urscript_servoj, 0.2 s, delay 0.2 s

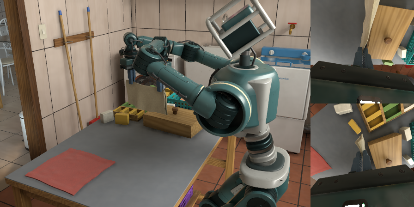R joints 104 15 -86 51 -84 104 52, 590 -132 240, 0 -1 -100, -26 -97 1, 6. L joints 116 -1 -95 77 -64 90 63, 414 -86 237, 0 0 -100, -24 -97 0, 4. Torso joints 347. Base. Camera -179 1187 693, 41 -84 -35, -90 -43 -1
servoj([1.8079, 0.2654, -1.5091, 0.8915, -1.4725, 1.8133, 0.9035]) # right
rq_move(242) # right
servoj([2.0167, -0.0215, -1.6583, 1.3494, -1.1195, 1.5772, 1.1082]) # left
rq_move(245) # left
set_torso([0.347])
set_base([0.000, 0.000, 0.0000])

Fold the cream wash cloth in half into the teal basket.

servoj([1.8077, 0.2662, -1.5091, 0.8908, -1.4728, 1.8128, 0.9015]) # right
rq_move(239) # right
servoj([2.0164, -0.0239, -1.6588, 1.3461, -1.1190, 1.5781, 1.1092]) # left
rq_move(251) # left
set_base([-0.009, -0.021, 0.0102])
